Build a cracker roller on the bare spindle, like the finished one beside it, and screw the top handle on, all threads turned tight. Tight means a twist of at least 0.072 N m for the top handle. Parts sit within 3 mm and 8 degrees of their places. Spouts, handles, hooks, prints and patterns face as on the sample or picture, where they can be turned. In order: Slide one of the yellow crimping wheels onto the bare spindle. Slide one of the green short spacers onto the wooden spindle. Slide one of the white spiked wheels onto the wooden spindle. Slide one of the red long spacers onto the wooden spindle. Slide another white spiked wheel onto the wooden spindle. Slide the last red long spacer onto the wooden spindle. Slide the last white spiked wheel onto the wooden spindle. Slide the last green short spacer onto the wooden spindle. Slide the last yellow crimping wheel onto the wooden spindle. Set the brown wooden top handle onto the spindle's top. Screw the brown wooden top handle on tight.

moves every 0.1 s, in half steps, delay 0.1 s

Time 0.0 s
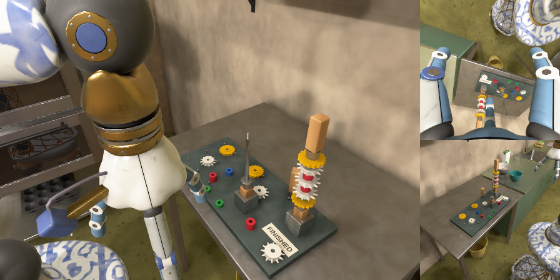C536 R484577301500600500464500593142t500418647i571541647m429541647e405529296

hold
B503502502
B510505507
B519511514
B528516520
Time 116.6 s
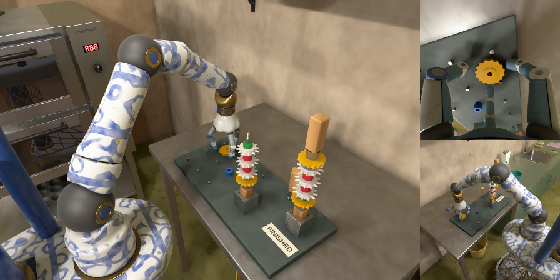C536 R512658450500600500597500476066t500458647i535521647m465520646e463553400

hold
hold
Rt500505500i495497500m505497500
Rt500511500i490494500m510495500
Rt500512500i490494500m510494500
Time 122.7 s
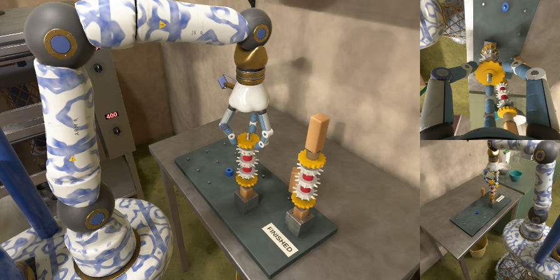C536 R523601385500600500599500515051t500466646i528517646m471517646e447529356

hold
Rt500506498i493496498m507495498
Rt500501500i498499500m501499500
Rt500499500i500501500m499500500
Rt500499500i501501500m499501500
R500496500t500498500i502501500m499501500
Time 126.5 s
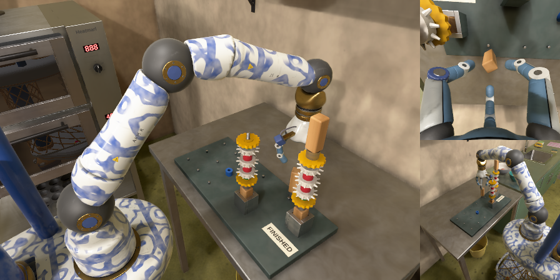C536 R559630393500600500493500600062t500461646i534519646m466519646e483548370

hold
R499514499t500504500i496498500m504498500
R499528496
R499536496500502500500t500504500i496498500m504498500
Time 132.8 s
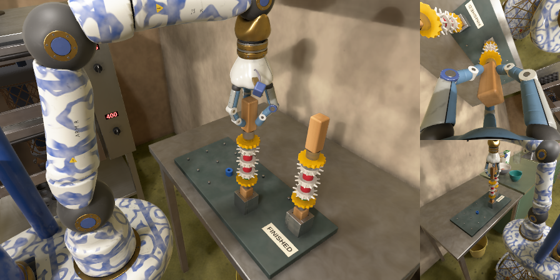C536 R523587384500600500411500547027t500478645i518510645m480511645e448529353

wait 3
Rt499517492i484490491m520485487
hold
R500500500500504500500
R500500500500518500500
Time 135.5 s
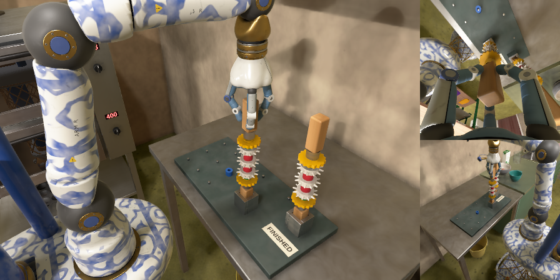C536 R523587384500600500578500438027t500478645i518510645m480510645e448529354

R500500500500604500500
R500500500500602500500
R500500500500602500500
R500500500500604500500
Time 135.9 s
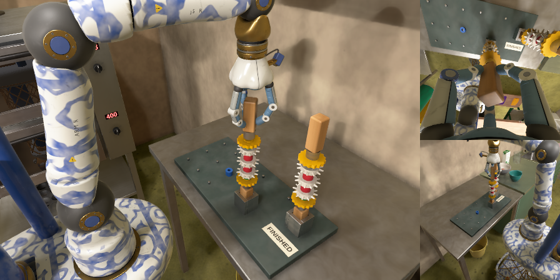C536 R523587384500600500511500401027t500478645i518510645m480511645e447529354

R500500500499602501500
R500500500499588501500
R501500499500568500500
R501500499500538500500
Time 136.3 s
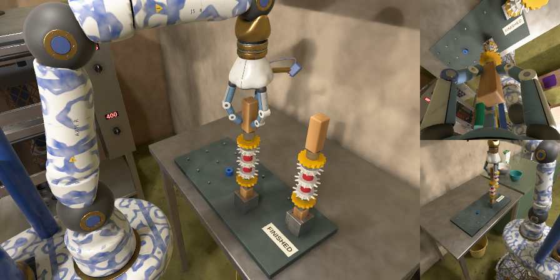C536 R523587384500600500442500419027t500478645i518510645m480511645e448529354

R500500500500514500500
hold
hold
Rt499513494i490494495m516487490
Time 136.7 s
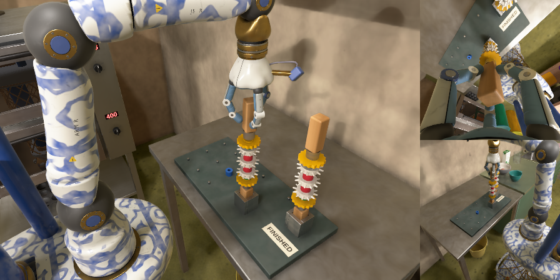C536 R523587384500600500428500430027t500478645i518510645m480511645e448529354

Rt500505498i496498498m506495497
Rt500499500i501500500m499500500
Rt500499500i501500500m499501500
Rt500499500i502501500m499501500
Rt500498500i502501500m499501500
Rt500495500i505503500m497502500
Rt500495500i505503501m495503500
Rt500496500i505503501
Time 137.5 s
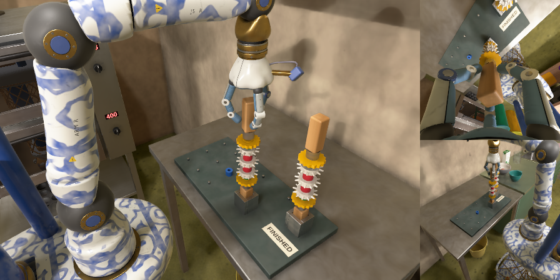C536 R523587384500600500428500430035t500474646i521512645m477513646e448529354

Rt500498501m498501501
R500500500500496500500t500498501
R500500500500482500500i501501501
R500500500500464500500
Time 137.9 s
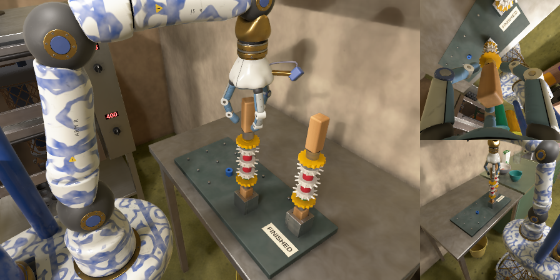C536 R523587384500600500429500429045t500470646i526514646m473515647e448529354

R500500500500444500500
R500500500500426500500
R500500500500410500500
R500500500501398499500
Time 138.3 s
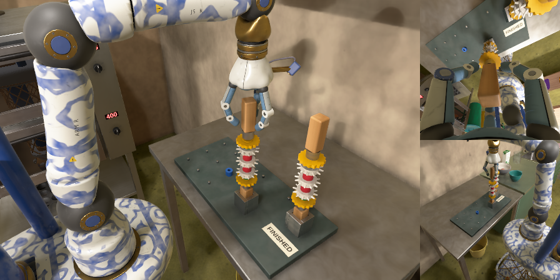C536 R523587384500600500463500407046t500469647i527515647m473515647e448529354

R500500500501392499500
R499498499500392500500
R500498500500392500500
R500500500500392500500
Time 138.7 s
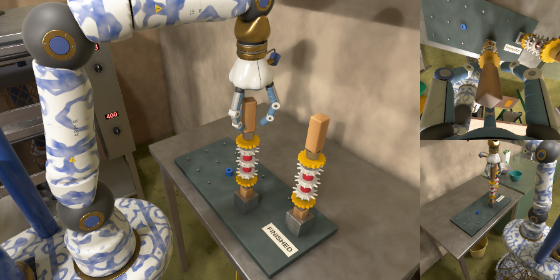C536 R523587384500600500540500408046t500469647i527515647m473515647e447529354

R501500499500392500500
R501500499500390500500
R500500500500390500500
R499500501500392500500
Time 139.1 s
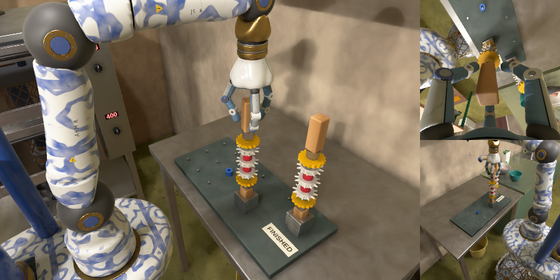C536 R523587384500600500594500467046t500469647i527515647m473515647e448529354

R500500500500392500500
R501500499500392500500
R500500500500392500500
R499498501500392500500
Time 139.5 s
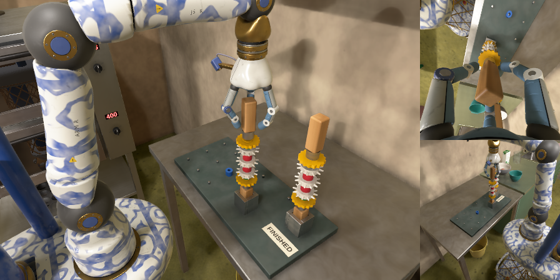C536 R523587384500600500589500547046t500469647i527515647m473515647e448529354

R500498500500392500500
R501500499500390500500
R500500500500390500500
R500500500500392500500
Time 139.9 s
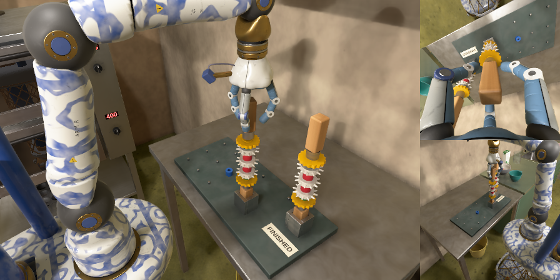C536 R523587384500600500526500597046t500469647i527515647m473515647e448529354

R500500500500392500500
R500500500501392499500
R500500500501392499500
R499500499500394500500
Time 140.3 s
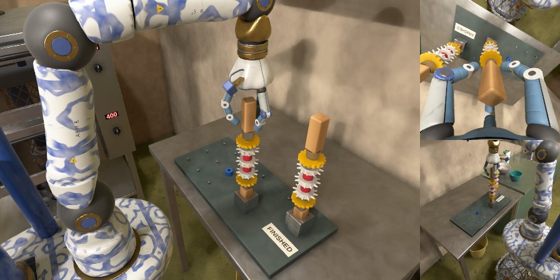C536 R523587384500600500447500585046t500469647i527515647m473515647e448529353

R500500500500408500500
R500500500500430500500
R500498500500460500500
hold
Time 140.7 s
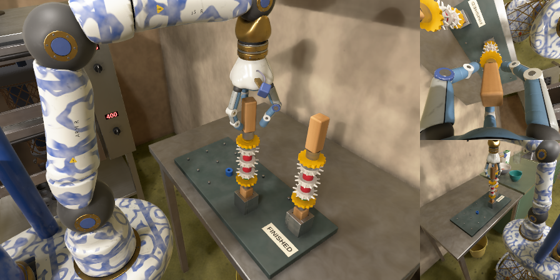C536 R523588384500600500405500533046t500469647i527515647m473515647e448529353

R500500500
hold
Rt500503500i497498500m503499500
Rt500508500i492496500m508496500
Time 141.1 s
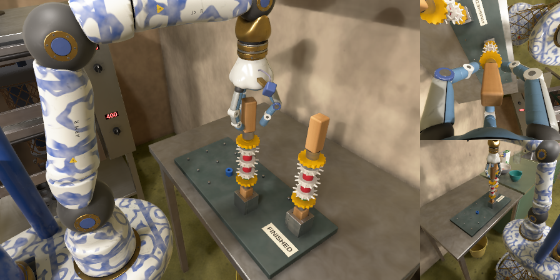C536 R523587384500600500404500527045t500469647i526515647m473515647e448529353

Rt500512500i489494500m511494500
Rt500512500i489494500m511494500
Rt500501499i497498498m502499499
Rt500504496i492494494m506496495
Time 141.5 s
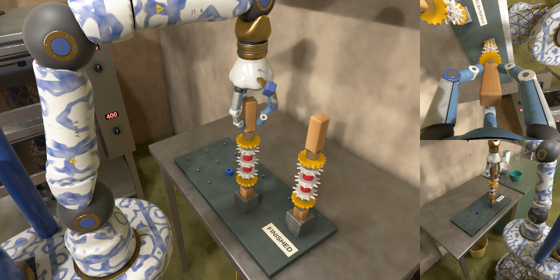C536 R523587384500600500404500527029t500478648i520513649m481511648e448529353

Rt500509494i486491491m512493492
Rt500512494i483490491m515492492
R500498500500502500500t500510496i487492493m511494494
R500498500500518500500t500507497i490493495m508496496
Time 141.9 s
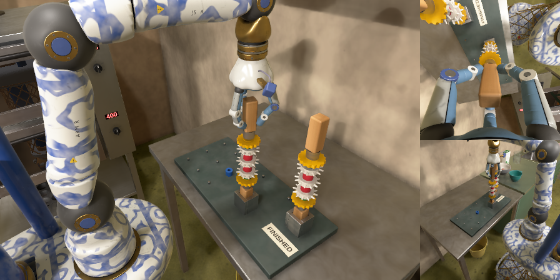C536 R523588384500600500404500527028t500478646i519512646m482510646e448529353

R500498500500536500500
R500498500500556500500
R500498500500574500500
R500498500500590500500t500509497i488492494m510495496
